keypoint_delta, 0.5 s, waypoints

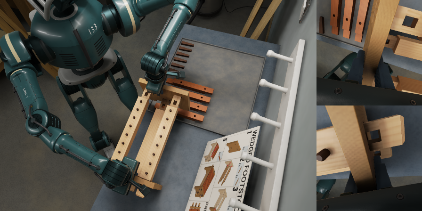R -151 904 246, 8 98 20, -36 21 -91, 18. L -43 817 567, 8 97 22, -36 23 -91, 18. Base. Camera 1863, -6 86 51, 100 7 0

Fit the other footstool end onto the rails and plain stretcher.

R498502498497501491510495524 L498499491505495515493503483 B500500500
